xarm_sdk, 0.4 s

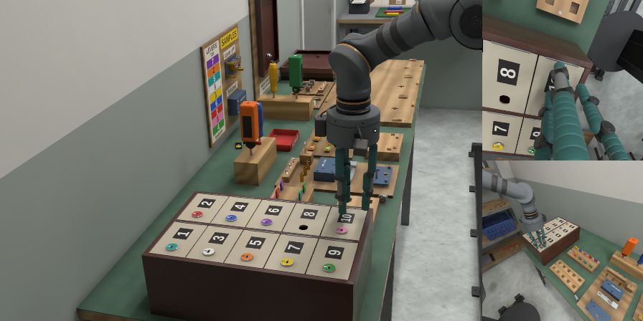R 477 36 165, 1 -1 -100, -49 -87 0, 40. Base. Camera 315 1107 755, 31 -85 -41, -95 -32 -6
arm.set_servo_cartesian([477.5, 36.2, 165.3, 179.8, -0.4, -29.4])
arm.set_gripper_position(268)
base.move(0.0, 0.0, 0.0)

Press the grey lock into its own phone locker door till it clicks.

arm.set_servo_cartesian([466.0, -83.9, 146.4, 178.3, -1.0, -17.6])
arm.set_gripper_position(271)
base.move(-0.1, 0.0, 0.0)
